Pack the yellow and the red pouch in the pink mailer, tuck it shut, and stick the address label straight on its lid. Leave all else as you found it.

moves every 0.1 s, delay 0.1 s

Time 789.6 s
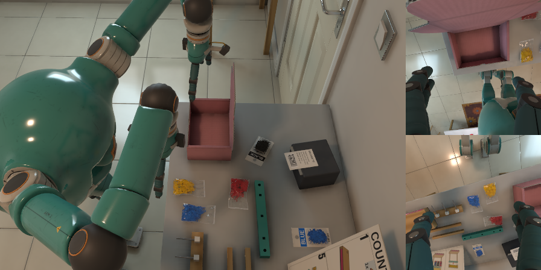C553 R475709381500600500524500597126t500425646i512574647m488574647e453664310 L494710456500600500474500403126t500575645i512426647m488426647e476672526

hold
R500498500 L500498500
R500493500e507504500 L500493500e504500499
R499486500e510504501 L499486500e506497499
R500480500500500499500e509498502 L500480500500500499500e506492498
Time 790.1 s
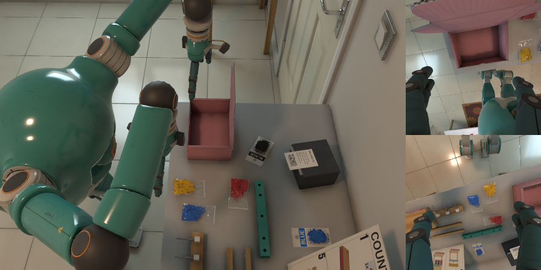C553 R475707381500600500524500597126t500425646i512574647m488574647e454665310 L494708456501600500474500403126t500575645i512426647m488426647e477672526

R499475500e506492504 L499475500e505488498
R499474500e504488504 L499474500e504486497
R500477500e502487504 L500477500e503485498
R500480500e501486503 L500480500e501484499
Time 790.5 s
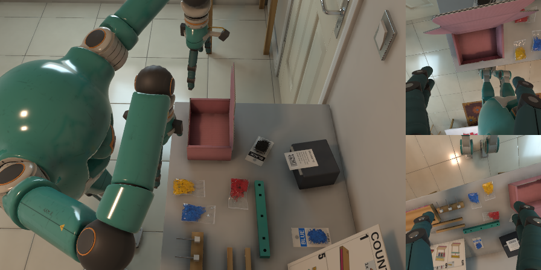C553 R474696381501600500524499597126t500425646i512574647m488574647e457662312 L493697456502600500474500403126t500575645i512426647m488426647e479667525

R500481500e500484502 L499480500e500483499
R499479500499500499500e498482503 L499479500500500499500e499482500
R499478501e498482503 L500478500e499482499
R499480501e497483502 L500480500e498482499
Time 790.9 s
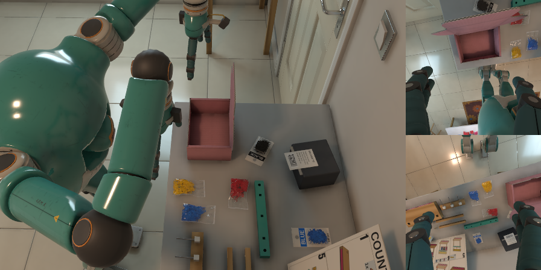C553 R474687381502600500524500597126t500425646i512574647m488574647e456655313 L493688456502600500474501403126t500575645i512426647m488426647e479659524

R500482500e496484501 L500482500e498483500
R500481499e496484502 L499481500e498483500
R500478500e494482502 L500479500e497481499
R500481500e494484502 L500481501e497483499
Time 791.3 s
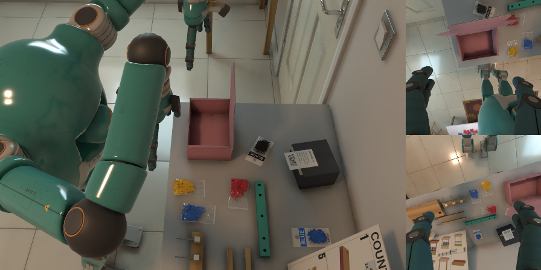C553 R474678381502600500524500597126t500425646i512574647m488574647e455647314 L493679456502600500474500403126t500575645i512426647m488426647e478652524

R500483500e493485503 L500482501e497485499
R501484500e491484503 L501484500e495484499
R501489500500500501500e490488503 L501489499500500501500e495487498
R502497499501500502500e495499502 L502497499e499496497
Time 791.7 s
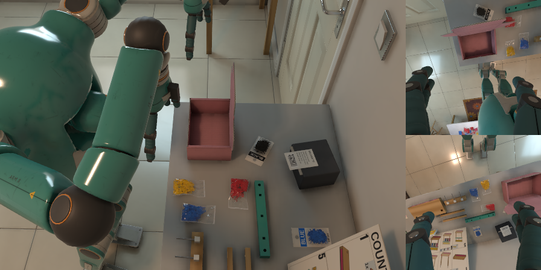C553 R474671381502600500524500597126t500425646i512574647m488574647e452640315 L493671456502600500474500403126t500575645i512426647m488426647e477644523

R503501499e500505501 L503502499500500501500e502503497
Le504507498
hold
hold
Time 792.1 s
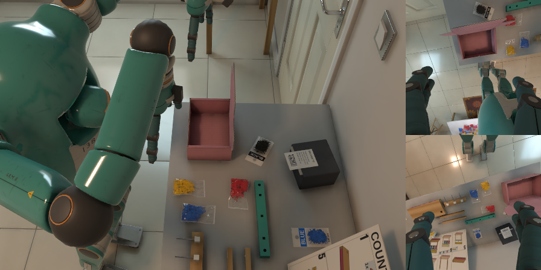C553 R475671381500600501524499597126t500425646i512574647m488574647e451641316 L494672456500600500474500403126t500575645i512426647m488426647e477645522

hold
R500505494t500506500i500494500m500494500e495498494 L497501492496499505500t500493500i500507500m500507500e500498501
R501511487t500512500i500488500m500488500e488495486 L494503483491497511500t500488500i500512500m500512500e500498501
R501520476t500511500i500489500m500489500e480493477 L490506471484495520500t500489500i500512500m500512500e503506499
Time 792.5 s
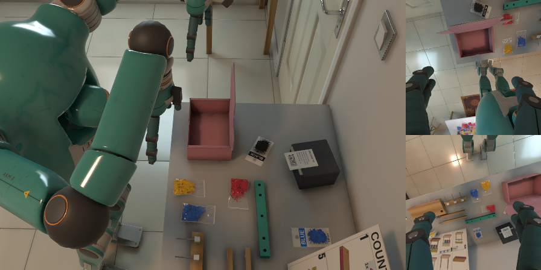C553 R475673380500600500524500597125t500428646i512570647m488570647e450640315 L493672454495600496475495403124t500571646i512430647m488430647e477644522

R502527467t500509499i500490499m500490499e473494471 L487508461477492527500t500491500i500511500m500511500
R502534459t500507500i500489500m500489500e472506468 L488509456474487534500t500493500i500511500m500511500
R503537456t500506500i500489500m500489500e473516469 L490506457474483538500t500494500i500511500m500511500e506537502
R503540455t500506500i500488500m500488500 L493505460476479539500t500494500i500511500m500511500
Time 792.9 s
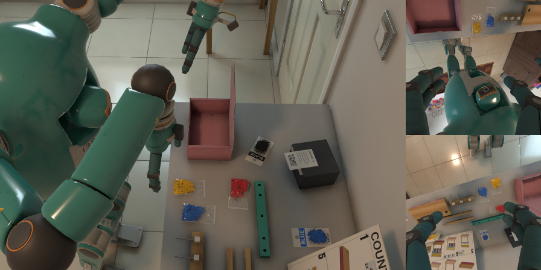C553 R476686365500600501524499597098t500441646i512556647m488556647e439640303 L487676436458582462500458409097t500559646i512445647m488445647e479650522

R503539455499500500500t500506500i500489500m500489500 L497504464479476540500t500494500i500509500m500509500
R502539455t500507500i500496500m500496500 L501504467482475540500t500493500i500504500m500504500
R502539455t500508500i500495500m500495500 L503505470485474541500t500492500i500504500m500504500
R502538456t500509500 L506506473488473541500t500499500i500501500m500501500
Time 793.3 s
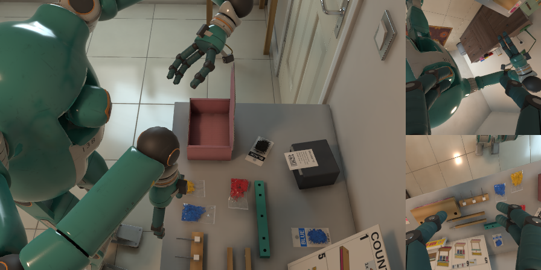C553 R477703345500600500524500597080t500448646i512545647m488545647e428649291 L485676420443534425558452434081t500552646i512454647m488454647e479667525

R502535459t500499500i500498500m500498500 L508508474492472542500t500497500i500507500m500507500
R502527468t500507499i500491499m500491499 L511510475495472542500t500499500i500501500m500501500
R502520477t500502500i500499500m500499500 L513513477498472542500t500495500
R501511487t500504500 L515519479501473542500t500492499i500504499m500504499
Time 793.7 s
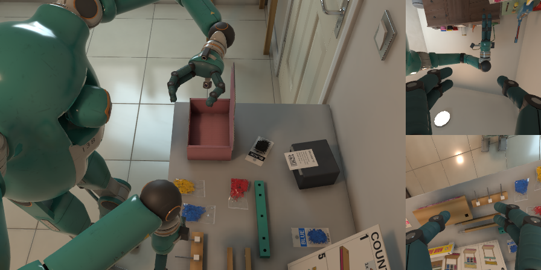C553 R478717329500600500524500597068t500454646i512540646m488540646e418655285 L490679408470496405596499470074t500549646i512458647m488458647e473681529

R500504495t500501500 L516525480503474543500t500498500i500499500m500499500
L518532482506475543500t500497500i500502500m500502500
L518537483510475543500t500501500i500497500m500497500
L516541485514475541500e513503485
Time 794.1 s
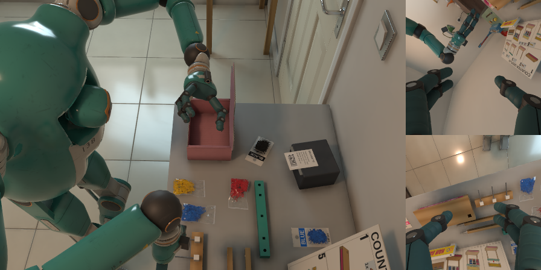C553 R478719327500600500524500597068t500457646i512542647m488542647e417656284 L498691399512497401580559508068t500544646i512458647m488458647e470690530

L513544487518476539500e520498478
L508546490524478537500t500501500e528487471
L502545493530481534500e535476462
L492543498536486530500
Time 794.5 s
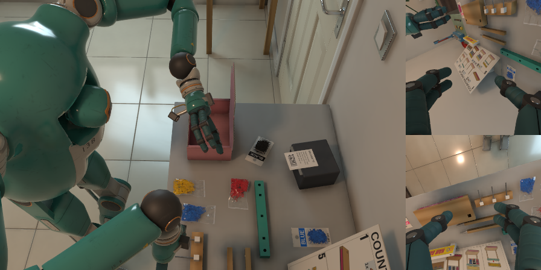C553 R478719327500600500524500597068t500457646i512542647m488542647e417656284 L503711394534540415527583549071t500545646i512456646m488456646e478689521

L483539502540490527500
L474530506543496523500
L467524508544501520500
L466523509540505516500
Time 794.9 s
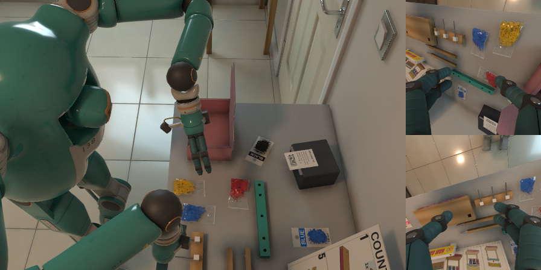C553 R479719327500600500524500597068t500457646i512542647m488542647e417656284 L494728396518589458495543590071t500545646i512456646m488456646e492676498

L469526509533507513500
L479533507522505509500
L489536504511503504500
L495532502504501502500
